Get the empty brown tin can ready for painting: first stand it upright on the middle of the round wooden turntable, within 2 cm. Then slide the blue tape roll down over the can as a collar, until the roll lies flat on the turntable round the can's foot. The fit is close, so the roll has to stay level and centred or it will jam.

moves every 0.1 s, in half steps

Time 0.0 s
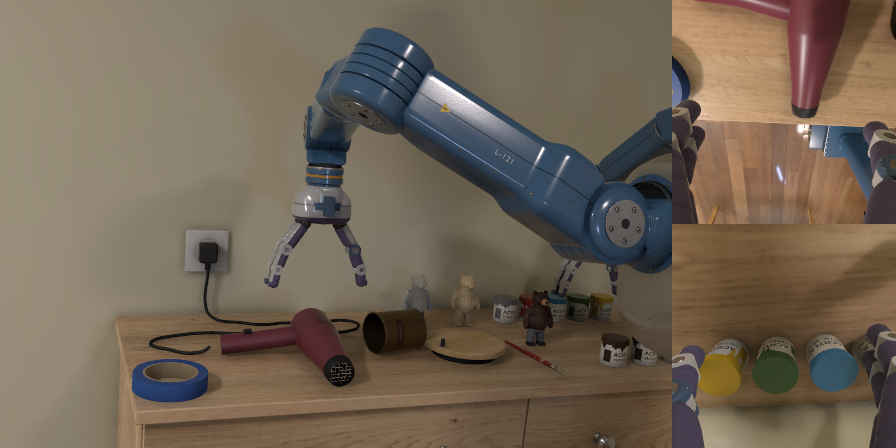C510 R643594661500600500406500467126t500425646i512574647m488574647e668494590 L498573554500600496595502532126t500575645i512426647m488426647e515494475

R501498494 L503498484t500499500i500501500m500501500
R500496498 L507498485499488496500t500488500i500512500m500512500
L518502502501476494500
L527504516503466495500t500489500i500511500m500511500
L530502521505462495500t500493499i500504499m500504499
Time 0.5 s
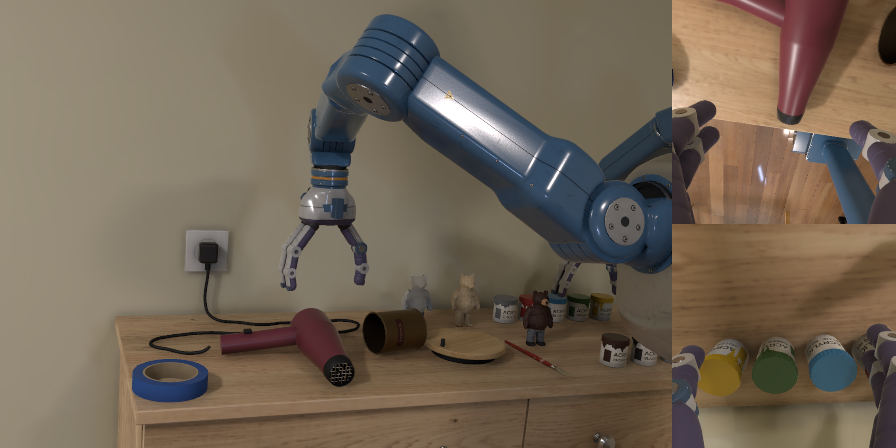C510 R643594662500600500406500467126t500425646i512574647m488574647e668494590 L502573558503600497588499548106t500562646i512439647m488439647e517490478

L530502521505460495500t500495500i500504500m500504500
L527504518505460495500t500501500i500501500m500501500
L525504518505460495500t500497502i500507501m500507501
L525504516505460495500t500499500i500502500m500502500
L527504516505460495500t500493501i500507501m500507501
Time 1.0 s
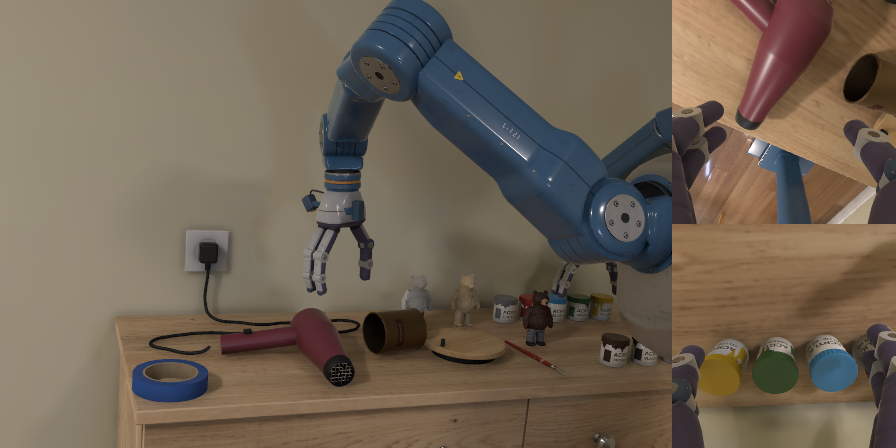C510 R643594662500600500406500467126t500425646i512574647m488574647e668494590 L508575566507600503566493575097t500558647i512444647m488444647e521484486

L527504516508462493500t500483500i500513500m500513500
L525502518508462493500t500497500i500503500m500503500
L521502515505462495500t500505498i500495499m500495499
L523504515505460495500
L525504516505460495500t500506499
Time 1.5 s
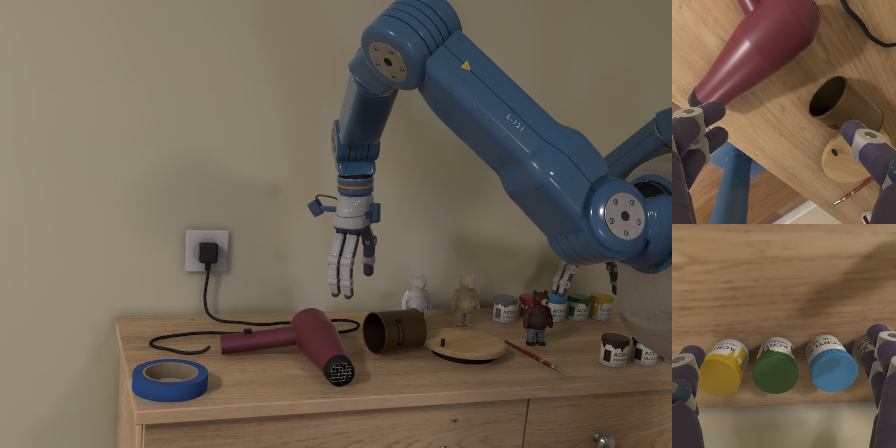C510 R643594662500600500406500467126t500425646i512574647m488574647e668494590 L515576573509599511537486592095t500557645i512445647m488445647e524480491

L525502516505460495500
L523502515505460495500
L523504517505460495500
L525504518505460495500
L525504518505462495500
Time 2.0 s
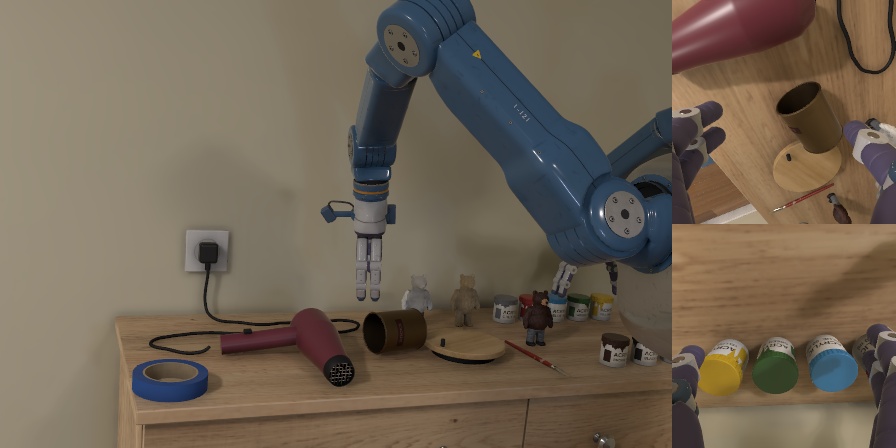C510 R643594662500600500406500467126t500425646i512574647m488574647e668494590 L521577580507598518503482598098t500558646i512443647m488443647e529476497

L525504518505462495500
L525504518507460495500
L524504520507462495500
L524506520505462495500
L526510520505460495500
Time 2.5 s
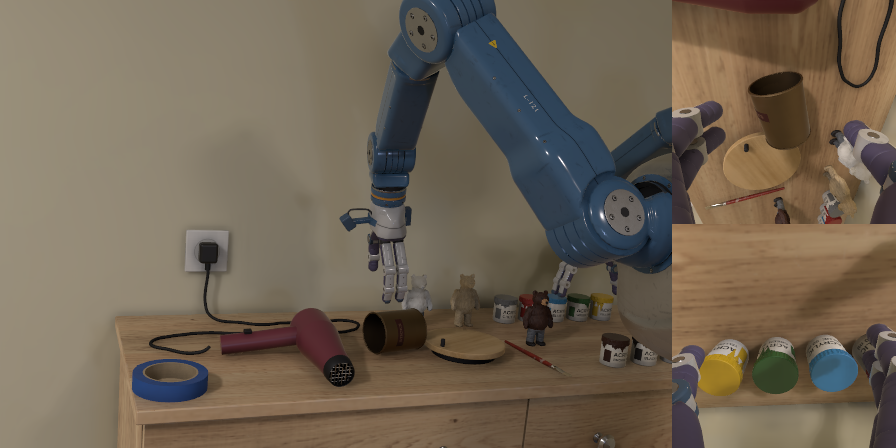C510 R643594662500600500406500467126t500425646i512574647m488574647e668494590 L527579588504597525469478592098t500558646i512443647m488443647e536472505

L526516520505462495500
L522520519505466495500
L514516511505476497500
L506506499502486498500
hold
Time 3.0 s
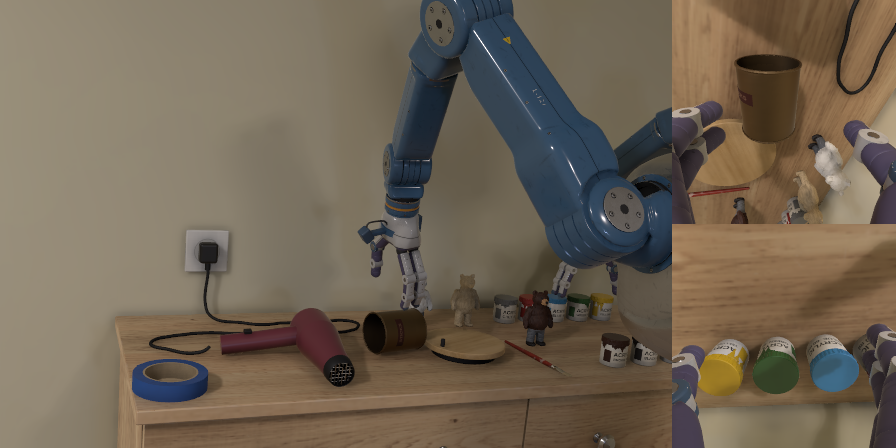C510 R643594662500600499406500467126t500425646i512574647m488574647e668494590 L532583593501596528449476583098t500558646i512443647m488443647e543470514

hold
hold
hold
hold
L496496489
hold
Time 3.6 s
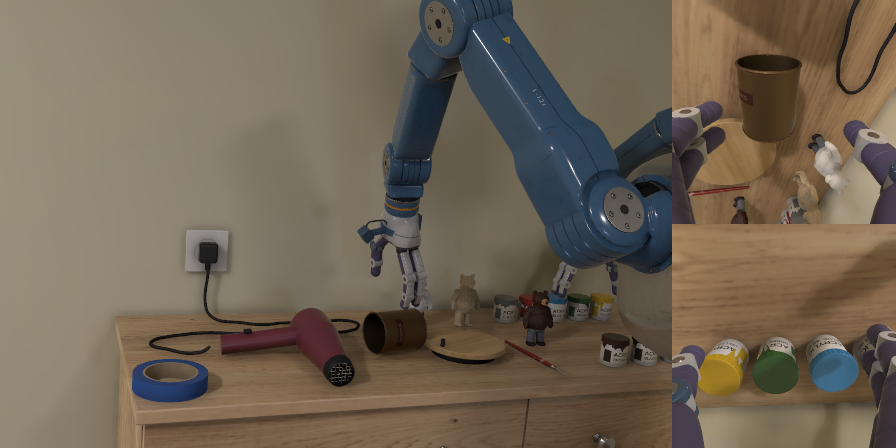C510 R643594662500600499406500467126t500425646i512574647m488574647e668494590 L532582593501596528449476583098t500558646i512443647m488443647e543470514

hold
hold
hold
L498524491
L496550491t500492500i500506500m500506500
L496576489t500486500i500512500m500512500
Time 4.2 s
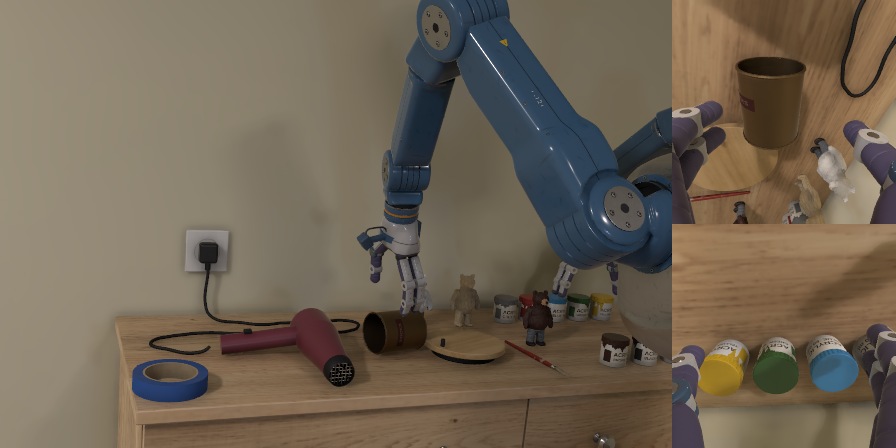C510 R643594662500600500406500467126t500425646i512574647m488574647e668494590 L532587593501596528449476583096t500557646i512444646m488444646e542472516

L494584489500500500500i500512500m500512500
L497578487i500505500m500505500
L497554487t500499500
L497528487t500502500i500505500m500505500
Lt500503500i500503500m500503500
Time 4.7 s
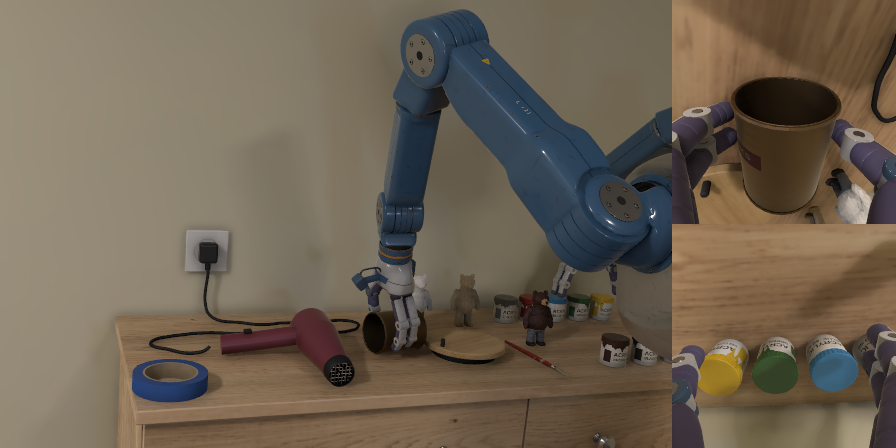C510 R643594662500600500406500467126t500425646i512574647m488574647e668494590 L531604593502596528449477583074t500546646i512454647m488454647e539480526

Lt500498500
Lt500494500i500504500m500504500
Lt500485499i500511499m500511499
Lt500498500i500502500m500502500
Lt500490499i500509500m500509500
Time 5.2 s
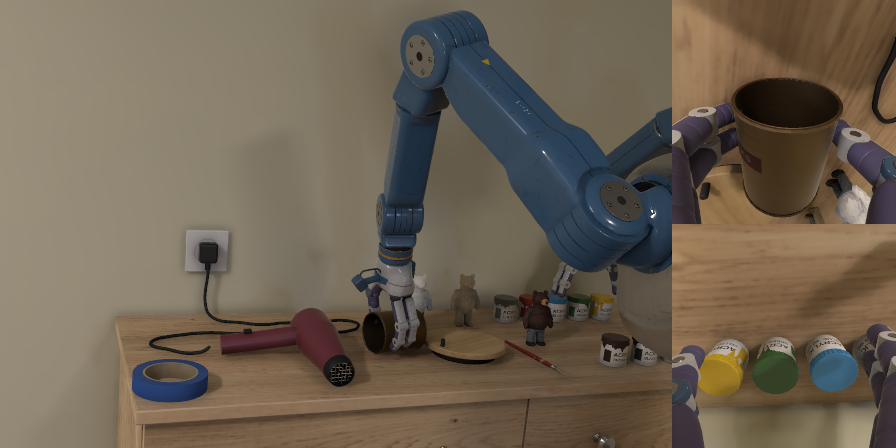C510 R643594662500600499406500467126t500425646i512574647m488574647e668494590 L531604593502596528449476583069t500544646i512458646m488458646e539480526

L499492485t500481497i500514498m500514498
L499474485t500482498i500513499m500513499
L497450487t500484498
L497428487t500488499i500510499m500510499
L499416487t500491499i500508499m500508499
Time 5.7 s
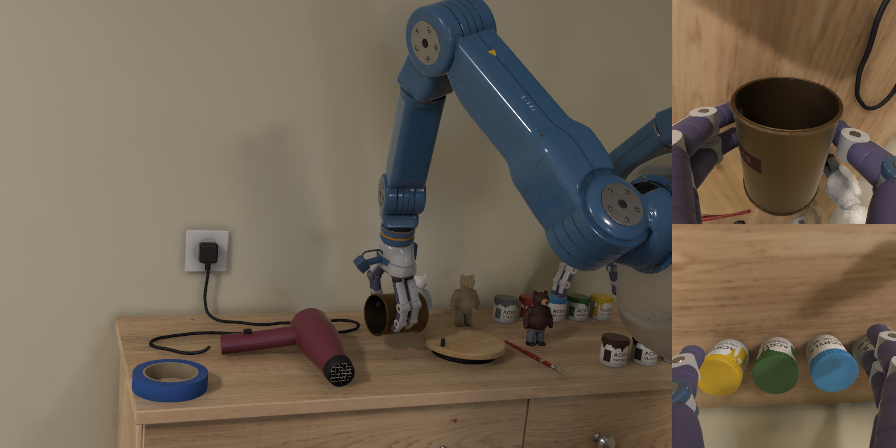C510 R643594662500600499406500467126t500425646i512574647m488574647e668494590 L531593593501596528449476583067t500543645i512459647m488459647e540476521

L500414490t500492500i500507500m500507500
L504418491t500493500i500506500m500506500
L510430494t500493500i500505500m500505500
L515444495t500492499i500506499m500506499
L511468494502500502500t500490499i500508499m500508499
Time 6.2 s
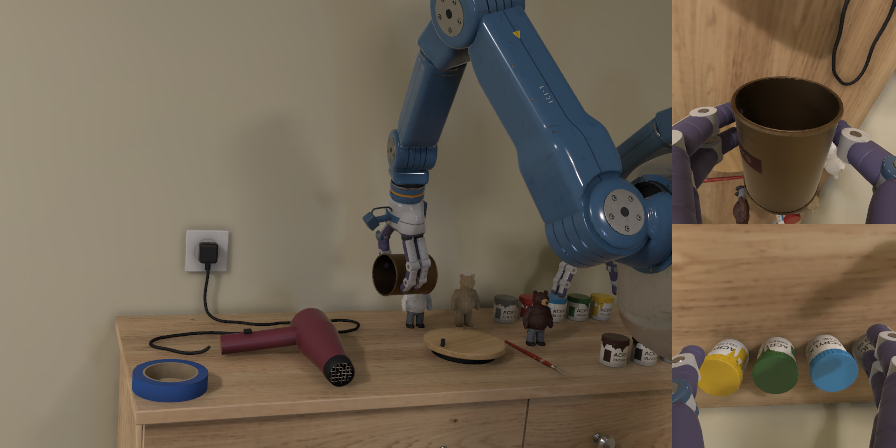C510 R643594662500600499406500467126t500425646i512574647m488574647e668495590 L534576593501596528450476583068t500544646i512459647m488459647e546467511

hold
hold
Lt500491499m500507499
hold
Li500506500
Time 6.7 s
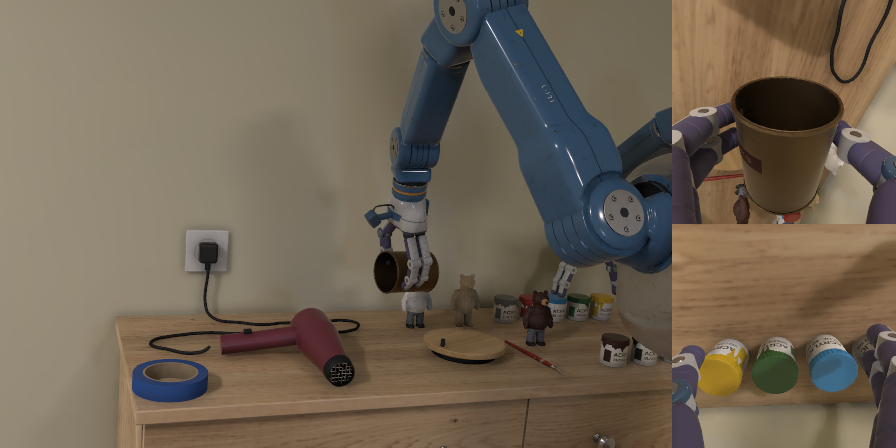C510 R643594662500600500406500467126t500425646i512574647m488574647e668494590 L534576593500596529450475583068t500544645i512459646m488459647e547466511

L500498492t500492500m500506500
hold
hold
Li500507499m500507499
Lt500490499i500508499m500508499
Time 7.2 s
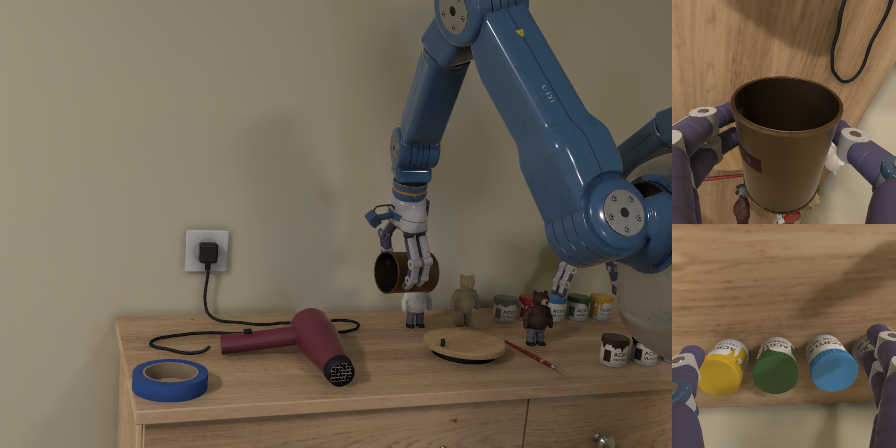C510 R643594662500600500406500467126t500425646i512574647m488574647e668494590 L534576593500596529450475583068t500544646i512459646m488459647e548466511

L500498492
L495498495502502502500
L484498500502506509500
L471498504506512518500t500491499i500507500
L461498508509518524500m500507499
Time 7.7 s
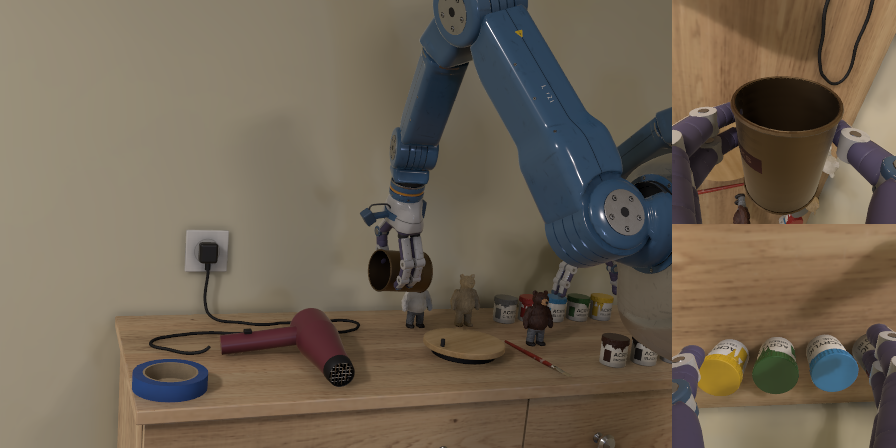C510 R643594662500600500406500467126t500425646i512574647m488574647e668494590 L530576595495595532458469585068t500544646i512459646m488459647e547466511

L461498510510522527500
L464498513512526527500t500492499
L472498514513528525500
L479500514513528523500
L487500513514530521500i500506500m500506500
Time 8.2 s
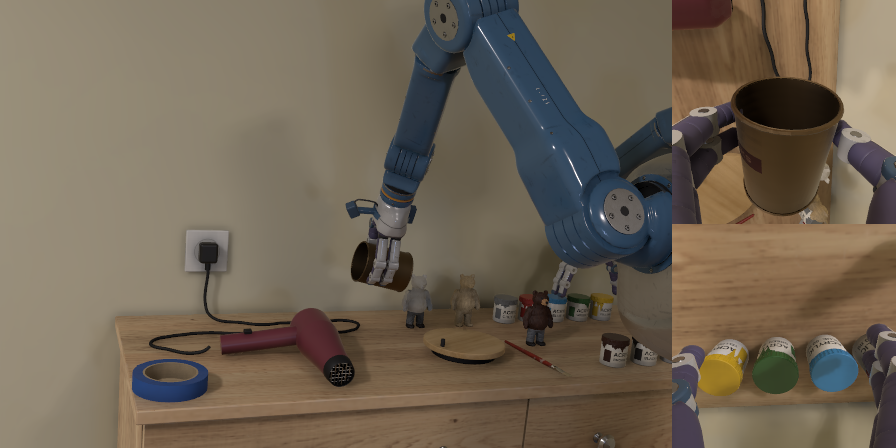C510 R643594662500600500406500467126t500425646i512574647m488574647e668494590 L523575602484588545487453587068t500544645i512459647m488459646e545468512

L495502511514530519500
L504504509513532517500
L515506505511534515500
L524508503512536513500
L529510500512538511500
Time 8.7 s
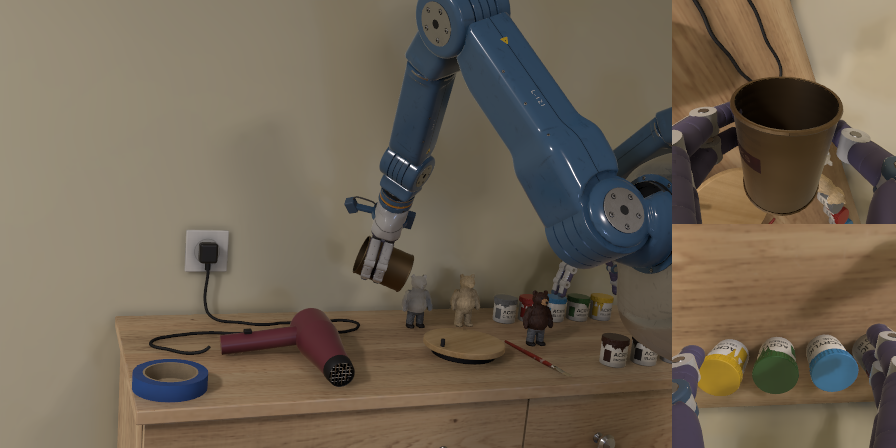C510 R643594662500600500406500467126t500425646i512574647m488574647e668494590 L525575608489581558520445581068t500543645i512458647m488458647e542470512

L531510497512538511500
L532510495512536511500
L534512495512534511500
L534512495513534513500
L533508497515534516500
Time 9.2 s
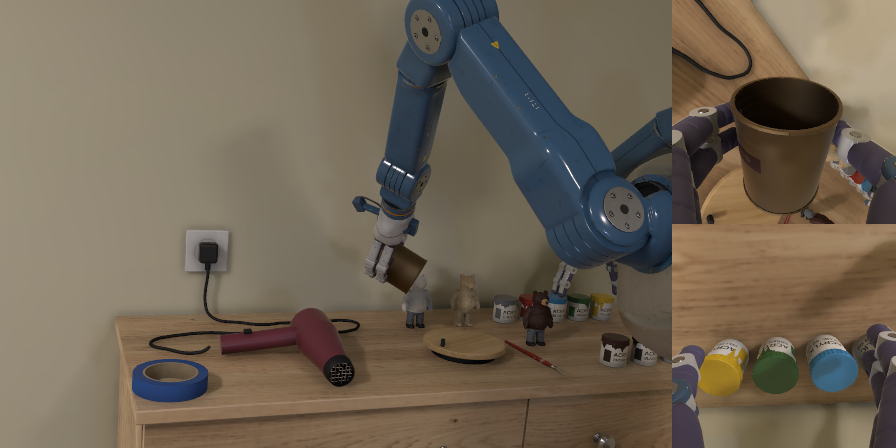C510 R643594662500600500406500467126t500425646i512574647m488574647e668494590 L531575611502574567549441564068t500543645i512458647m488458647e538472511

L531506497517534516500
L532506495519534516500
L532506493519534514500
L532504493519534514500
L532504493517532514500
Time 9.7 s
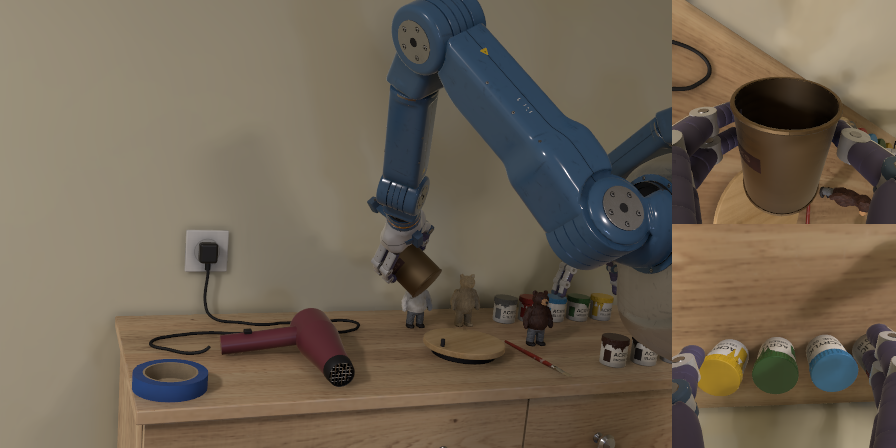C510 R643594662500600500406500467126t500425646i512574647m488574647e668494590 L538575613514564575572441537068t500543645i512458647m488458647e534475511

L533502491517530514500
L533502491519530514500
L533502489521532515500
L533502489521530515500
L532502486521530515500
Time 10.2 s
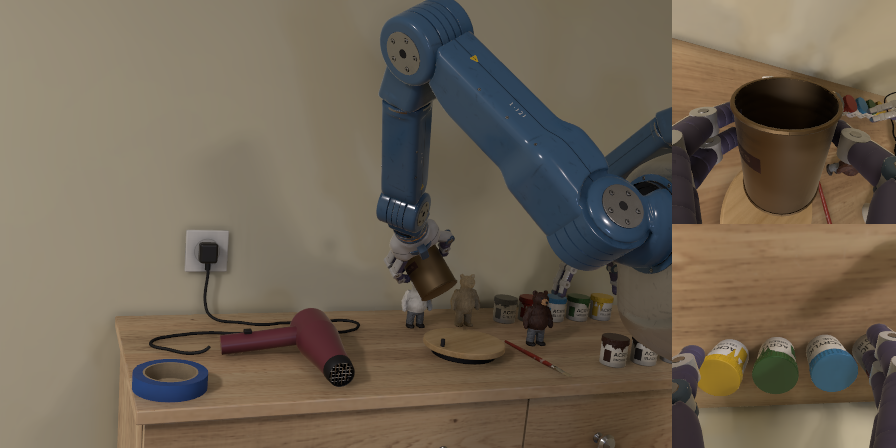C510 R643594662500600500406500467126t500425646i512574647m488574647e668494590 L547576612528554580585447505068t500543645i512458647m488458647e531479511

L532504486524530513500
L532504485524528513500
L531506480526526514500
L529506478526526514500
L527508477526526514500
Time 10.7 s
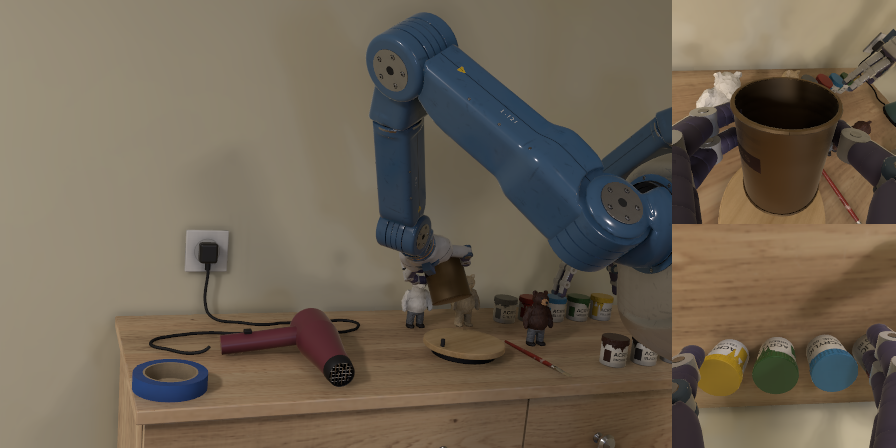C510 R643594662500600500406500467126t500425646i512574647m488574647e668494590 L556577609543540581588460473068t500543645i512458647m488458647e527484513

L526510477528524514500
L526512475528522514500
L524516473527520516500
L523520470529520517500
L524526466529520517500
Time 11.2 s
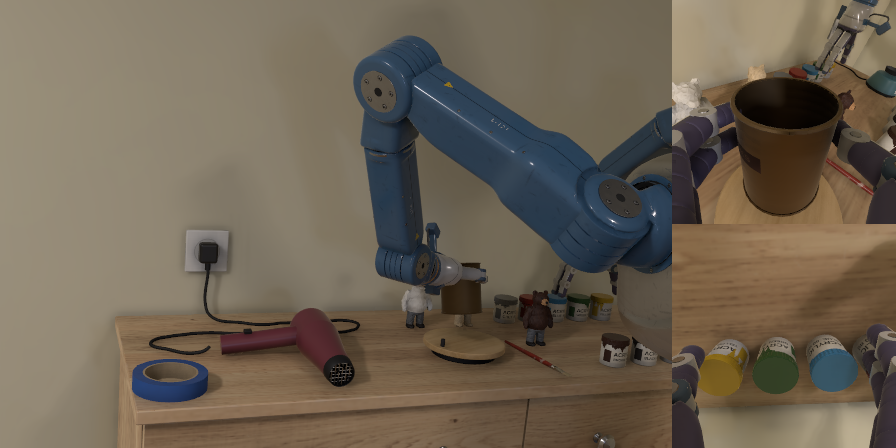C510 R643594662500600500406500467126t500425646i512574647m488574647e668494590 L564581603554527580584483448068t500543645i512458647m488458647e523492516

L524530464529520517500
L519532469525518516500
L513534476518512512500
L507530485509506506500
L504526491
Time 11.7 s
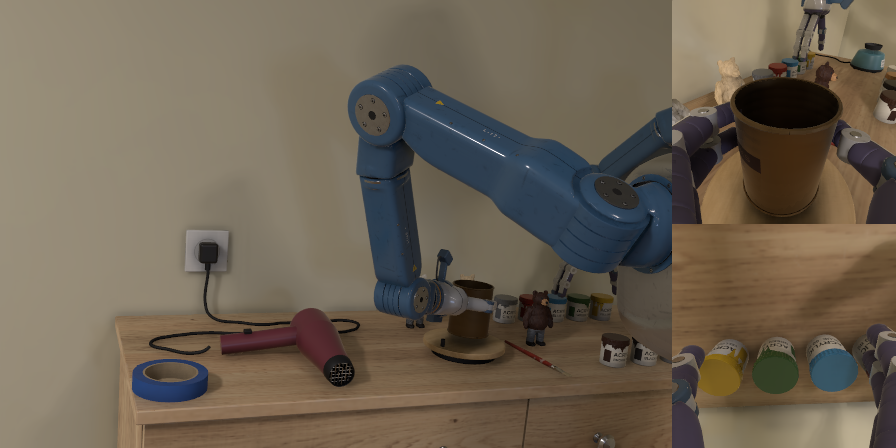C510 R643594662500600500406500467126t500425646i512574647m488574647e668494590 L568589599561519577578500438068t500543645i512458647m488458647e522501524

L499518496
L499514496500500502500
L497508495
hold
hold
hold
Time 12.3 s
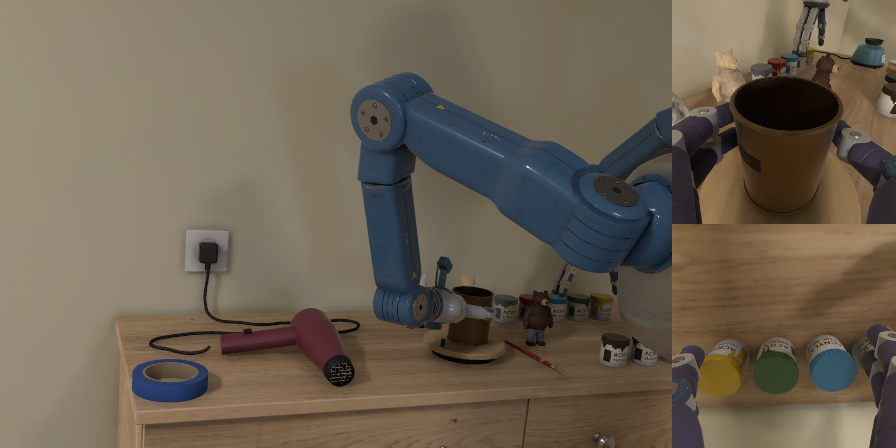C510 R643594662500600500406500467126t500425646i512574647m488574647e668494590 L568592599561519577578500438068t500544645i512458647m488458647e523503527

Lt500496500i500504500m500504500
L499498496t500499500i500500501m500501500
L499492496t500502500i500498500m500498500
L497484495t500504500i500496500m500496500
L497464493t500510500i500489499m500489500
L495444493t500522500i500479500m500478500
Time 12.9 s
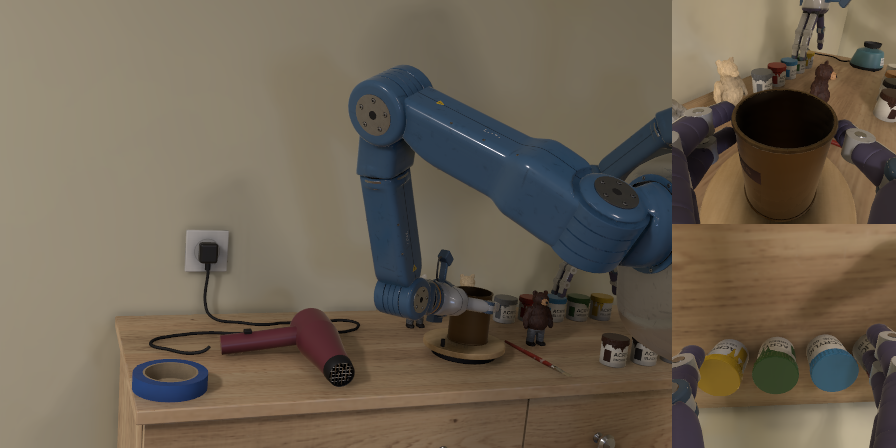C510 R643594662500600499406500467126t500425646i512574647m488574647e668495590 L568587599561520577578500437082t500551646i512451647m488451647e522501524

L487426487500504502500t500526500i500472499m500472499
L476426478501510504500t500521500i500479499
L460444467503516507500t500510500i500489499m500489499
L448472458504522509500t500504500i500496500
L439490452505526513500i500499500m500499500
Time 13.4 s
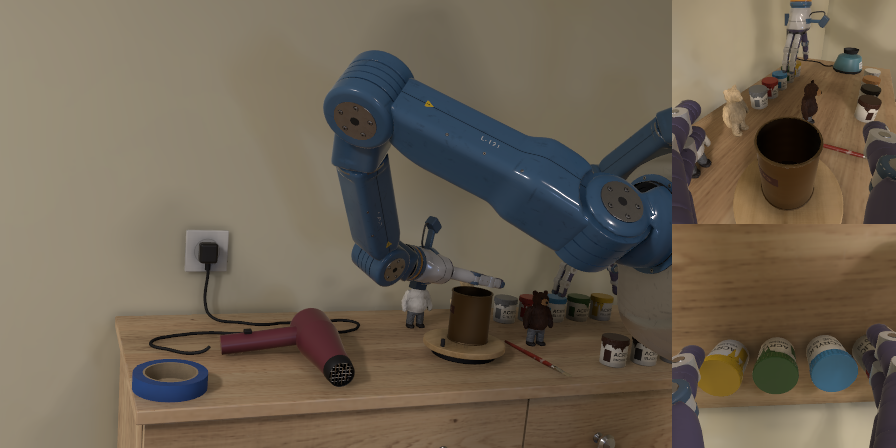C510 R643594662500600499406500467126t500425646i512574647m488574647e668495590 L561575593569521569569507428126t500575646i512426646m488426646e513500498

L437496449505530515500
L434496445505534515500
L433496440504538517500t500499500
L434496438504538517500
L436496439504538517500
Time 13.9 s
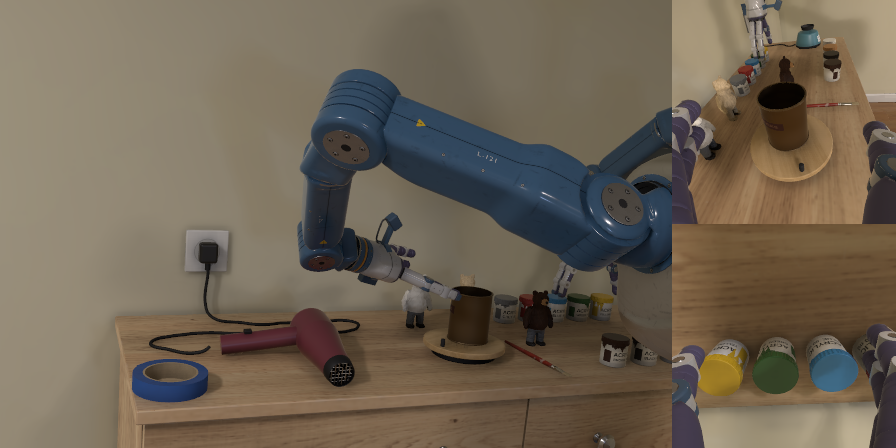C510 R643594662500600500406500467126t500425646i512574647m488574647e668494590 L544575582583529548544520413126t500575646i512426646m488426646e509506488

L439496444504538517500
L438494446504540519500
L441494450504538517500
L443494451504538517500
L443494453506538518500
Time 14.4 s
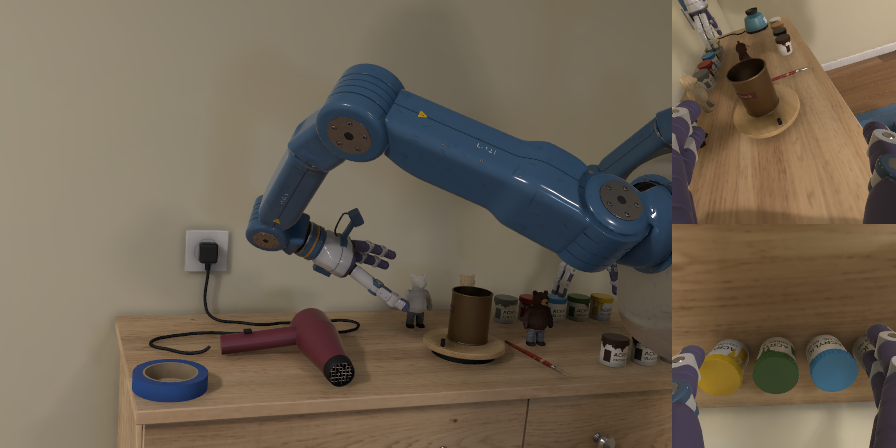C510 R643594662500600500406500467126t500425646i512574647m488574647e668494590 L528576571588541523511529405126t500575646i512426646m488426646e511504496

L442494455506540518500
L444494457506540518500
L445494459504538517500
L445494459505538515500
L447494462505538515500
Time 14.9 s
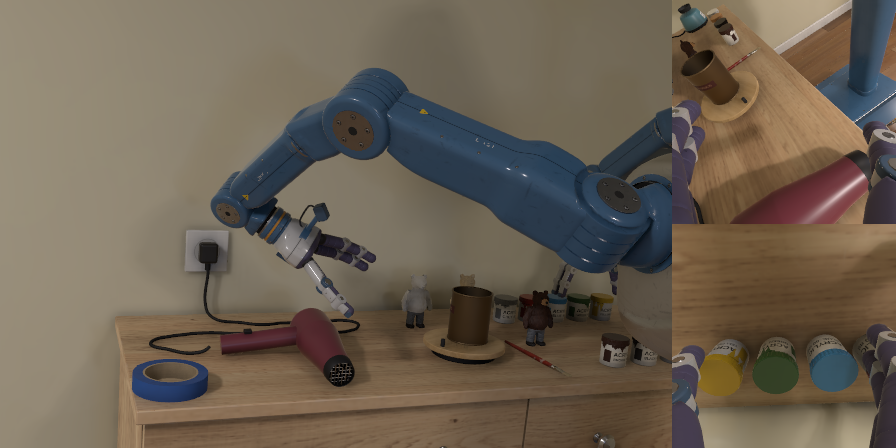C510 R643594662500600500406500467126t500425646i512574647m488574647e668494590 L512576562584554497476534409126t500575646i512426646m488426646e513504507

L445496461506540518500
L447496462506538518500
L447496462506538518500
L447494464506538518500
L447494464505538515500
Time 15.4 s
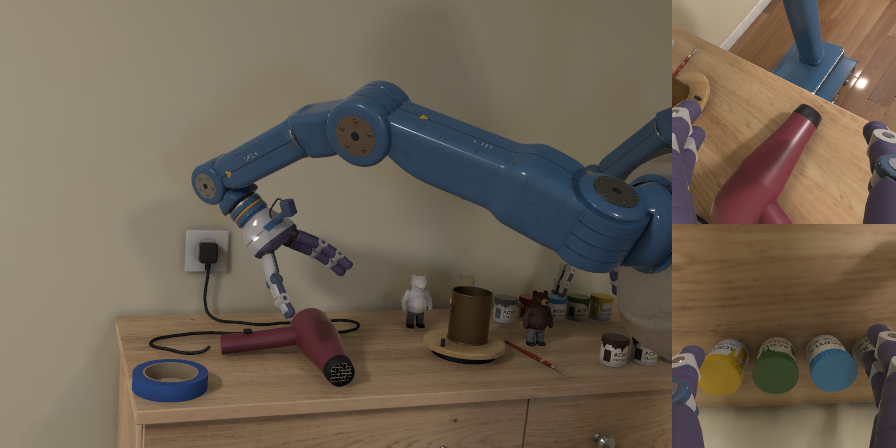C510 R643594662500600500406500467126t500425646i512574647m488574647e668494590 L496576554570567476443533424126t500575646i512426646m488426646e515508515

L449496462504536517500
L449498462506538518500
L449496462506536518500
L445496461506536518500
L445496461504536517500
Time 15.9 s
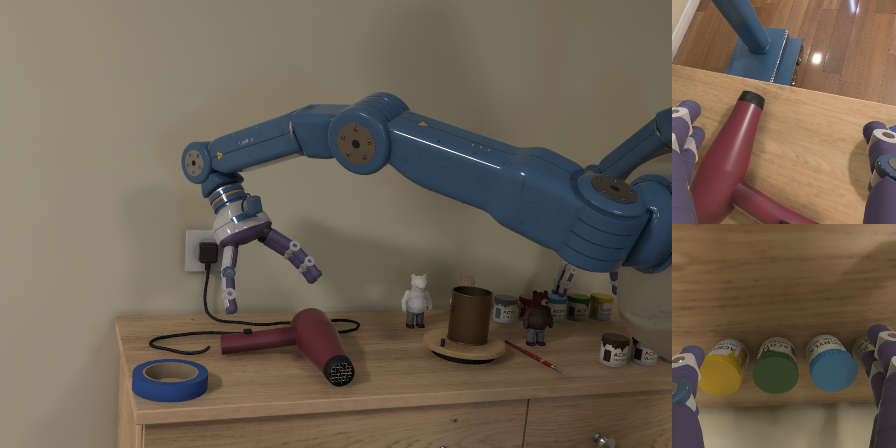C510 R643594662500600500406500467126t500425646i512574647m488574647e668494590 L479577547549578461418526449126t500575646i512426646m488426646e515511519

L445498461504536517500
L445500459506536518500
L446506457506536520500
L446512455506536520500
L446522455506536520500
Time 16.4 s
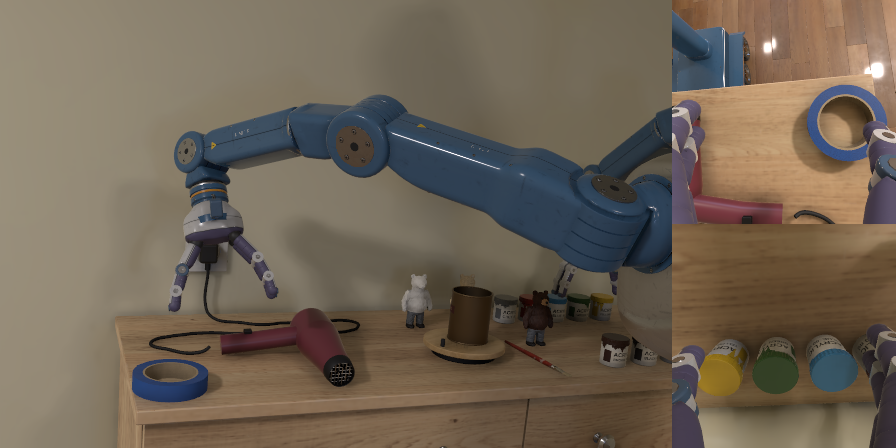C510 R643594662500600500406500467126t500425646i512574647m488574647e668494590 L461580539523586454403515480126t500575646i512426646m488426646e515512518

L444530455508534520500
L448542456508534520500
L454550459506532518500
L463550463505526513500
L476540470502516509500
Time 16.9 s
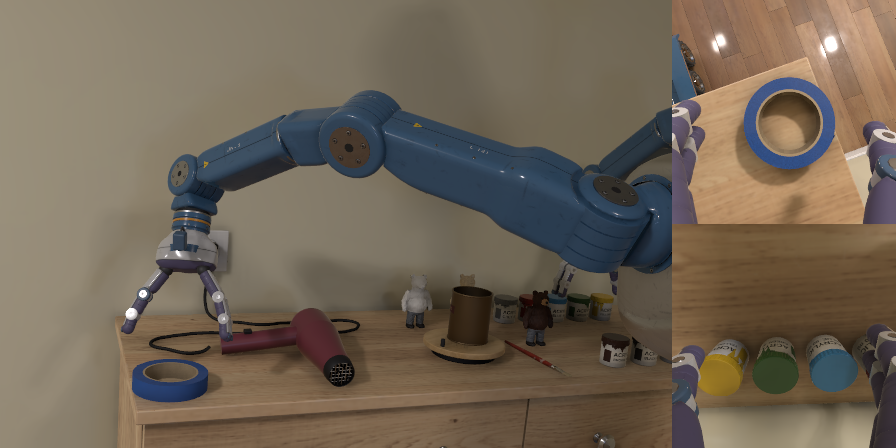C510 R643594662500600500406500467126t500425646i512574647m488574647e668494590 L446592532499590456400502507126t500575646i512426646m488426646e512511511

L492520480501508506500
hold
L509494488
L509494488500498500500
hold
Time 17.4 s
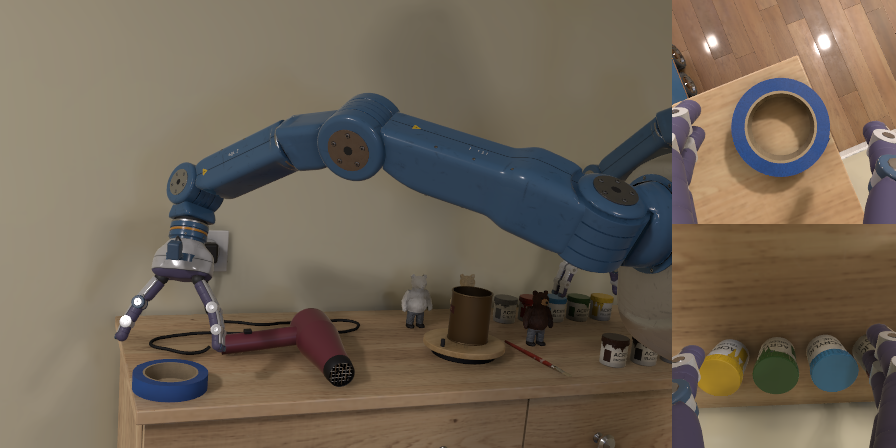C510 R643594662500600500406500467126t500425646i512574647m488574647e668494590 L445594532496590456400500509126t500575646i512426646m488426646e512512510

hold
L510510490
L512528492t500495500i500506500m500507500
L512546492t500488500i500512500m500513500
L510552492i500512500
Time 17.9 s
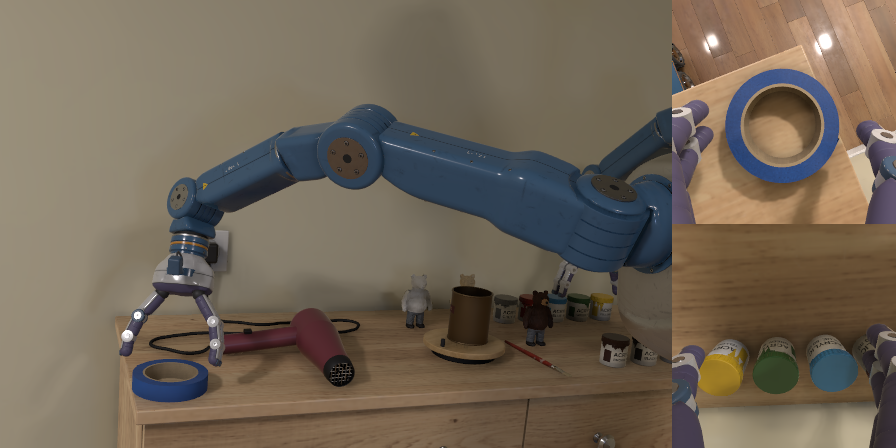C510 R643594662500600500406500467126t500425646i512574647m488574647e668494590 L446602532497590456400501509114t500567646i512435647m488436647e512516513

L508548490t500497500i500501500m500501500
L508532490t500491502i500507502m500507502
L509514488t500500499i500501500m500501500
Lt500499499m500499500
Lt500499500i500502500m500501500
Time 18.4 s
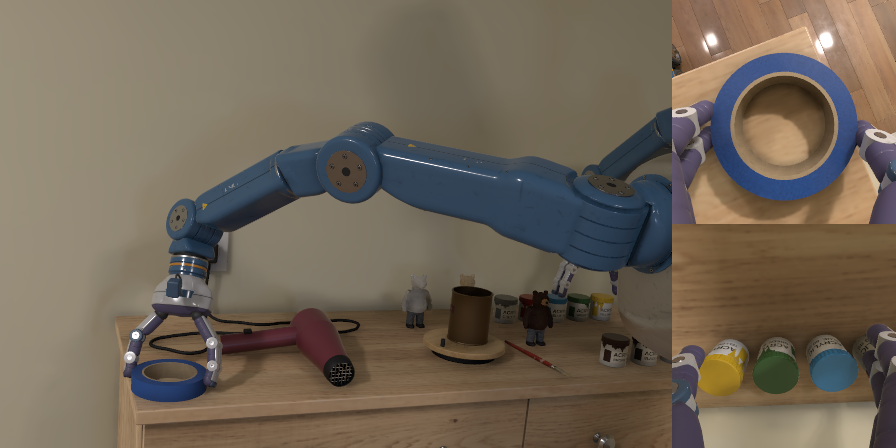C510 R643594662500600500406500467126t500425646i512574647m488574647e668494590 L446609533496590456400501509108t500563646i512438647m488438647e512521516

Lt500487503i500510502m500511502
Lt500476502i500518502m500520502
L511488488t500475501i500520502m500519501
L511462488t500473500i500522501m500521501
L509432488
